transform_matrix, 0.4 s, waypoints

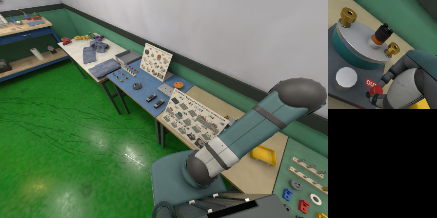R 228 -418 59, -1 4 -100, 33 -94 -4, 6, tips 16 32 124, 15 62 126, 7 45 63. Base. Camera 13 158 818, 59 -12 -80, -20 -98 0
matrix: 0.943 0.332 -0.009 0.228 0.332 -0.942 0.043 -0.418 0.006 -0.044 -0.999 0.059; gripper: 0.006; thumb: 0.016 0.032 0.124; index: 0.015 0.062 0.126; middle: 0.007 0.045 0.063
base: 0.000 0.000 0.000

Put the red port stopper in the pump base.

matrix: 0.944 0.329 -0.008 0.227 0.329 -0.943 0.046 -0.418 0.007 -0.047 -0.999 0.057; gripper: 0.000; thumb: 0.016 0.037 0.123; index: 0.016 0.056 0.125; middle: 0.006 0.045 0.064
